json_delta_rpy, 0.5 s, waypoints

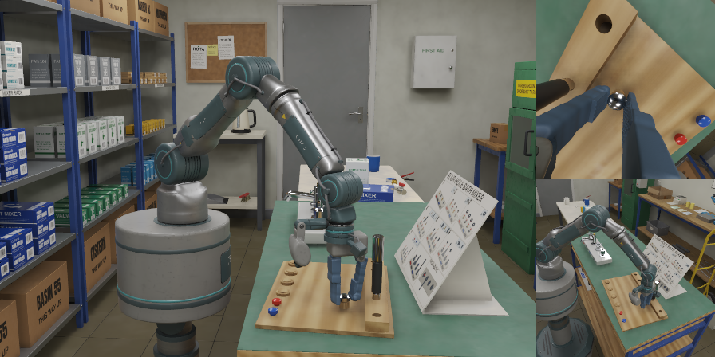R 476 -434 40, 0 -1 -100, -97 -26 0, 26. Base. Camera 395 -1672 528, -6 98 -17, 100 6 0

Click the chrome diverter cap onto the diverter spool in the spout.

{"arm": {"position": {"x": -3.3, "y": 74.3, "z": 82.8}, "grip": 0.00}, "base": {"forward": 0.1, "left": -0.1, "turn_left": 0.0}}
